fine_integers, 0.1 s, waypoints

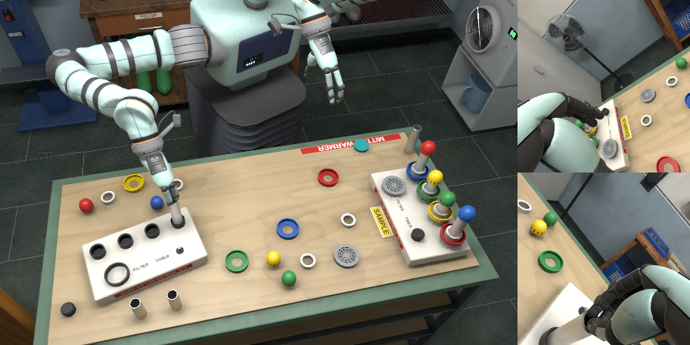R 445 -454 1015, 3 2 -100, 98 -18 3, 0, tips 13 34 103, 19 45 104, 5 46 104. L 461 -73 1167, 0 0 -100, -100 0 0, 81, tips 13 10 103, 18 -89 104, 3 -90 105. Base. Camera 1020 -585 1806, -52 33 -79, 53 85 0
44465,-45426,101546,24043,20134,629,0,1272,3431,10348,1939,4526,10438,521,4644,10379,46060,-7342,116685,-22216,22209,16,8060,1272,1030,10332,1781,-8902,10426,341,-8951,10525,0,0,0

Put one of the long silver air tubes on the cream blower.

44465,-45463,100988,24080,20167,436,1627,1279,2582,10539,2126,5464,10712,587,5334,10743,46176,-7464,116654,-22217,22208,13,8060,1272,1030,10332,1781,-8902,10426,341,-8951,10525,-9,20,1
